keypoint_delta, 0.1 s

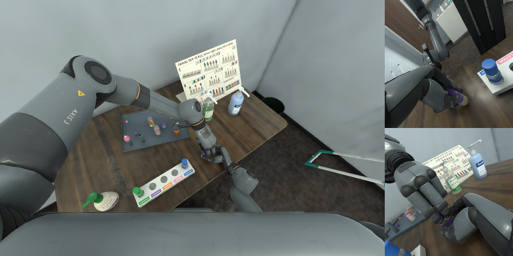R 68 686 300, -88 40 25, 26 -1 96, 21, tips 17 25 124, 25 63 126, 6 61 125, -14 43 57. L 60 648 301, 6 100 3, -64 2 77, 14, tips 20 -31 123, 25 -64 125, 6 -61 124, -14 -43 56. Base. Head 0 57. Camera 726, 0 84 55, 100 0 0

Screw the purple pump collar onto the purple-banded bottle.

R500501501504500512496500483t507551473i498471487m500476487r500500500 L500499500510499490491500511t501456475i498529487m500522487r500500500 B500500500
